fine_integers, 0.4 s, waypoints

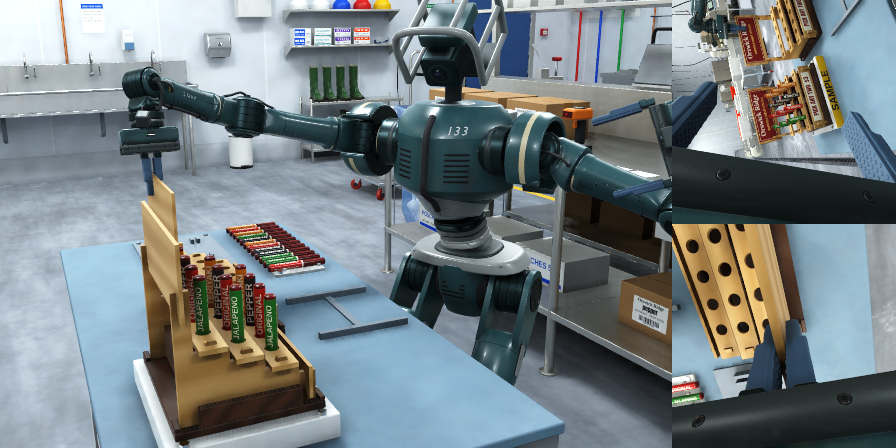R 612 -354 268, 11 19 -98, 87 -50 0, 6. L 346 445 366, 28 -90 -34, 14 39 -91, 110. Base. Camera 1508 763 567, -77 -58 -26, -59 80 -2
61193,-35374,26822,-26126,-15181,-2847,560,34550,44515,36634,-519,23437,-15807,11000,0,0,0

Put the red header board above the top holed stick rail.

61217,-35386,24539,-26105,-15175,-2895,0,34519,44523,36627,-515,23435,-15803,11000,-44,-1,-7
